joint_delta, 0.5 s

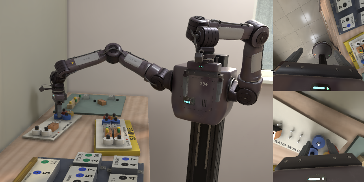R joints -24 119 -20 60 -60 45 108, 338 -723 43, 0 1 -100, -56 -83 -1, 55. L joints 156 6 -142 76 -84 71 130, 494 136 318, 0 0 -100, 0 -100 0, 110. Torso joints 613. Base. Camera 1520 465 560, -84 -49 -22, -51 86 5

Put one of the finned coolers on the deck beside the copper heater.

R694547350560440509450512 L502499499500499502499500 B500500500
